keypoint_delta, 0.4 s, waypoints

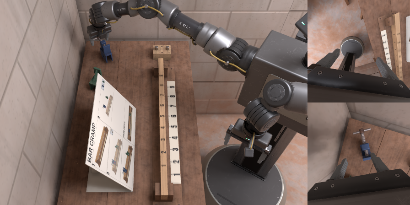R -274 1099 1218, -15 96 24, 86 0 50, 70. L 303 921 492, 0 100 0, -83 0 55, 110. Base. Camera 1251, 0 80 60, 100 -1 0

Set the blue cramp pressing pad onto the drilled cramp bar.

R515513500501500499501500500 L501500500499500499499500499 B500500500
